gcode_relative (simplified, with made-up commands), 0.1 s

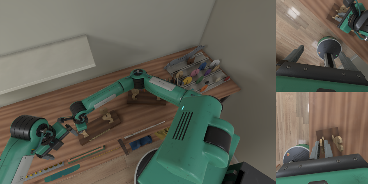R 602 176 153, 12 32 -94, 94 -34 0, 14. L 477 254 380, -1 0 -100, 0 -100 0, 110. Base. Camera 122 159 994, 37 -41 -83, -78 -62 -4

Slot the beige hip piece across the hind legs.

T1 G91 G1 X-0.6 Y-4.1 Z19.7 A0.0 B0.0 C0.0 S22.1
